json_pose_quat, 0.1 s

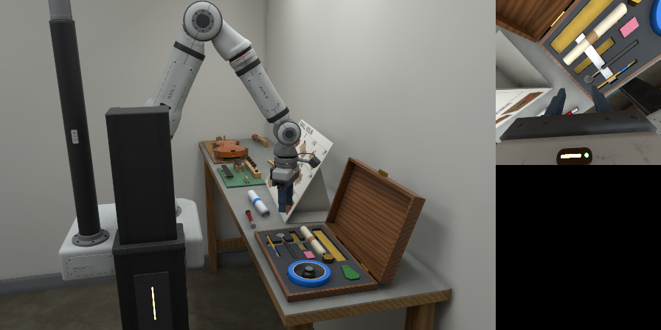R 25 -389 105, 0 0 -100, -82 57 0, 49. Base. Camera -1103 -69 582, 94 -17 -29, -18 -98 -1
{"arm": {"position": [0.025, -0.389, 0.105], "rotation": [0.001, -0.464, 0.886, 0.002], "gripper": 0.049}, "base": [0.000, 0.000, 0.000]}

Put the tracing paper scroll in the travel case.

{"arm": {"position": [0.073, -0.383, 0.106], "rotation": [0.001, -0.393, 0.919, 0.002]}}
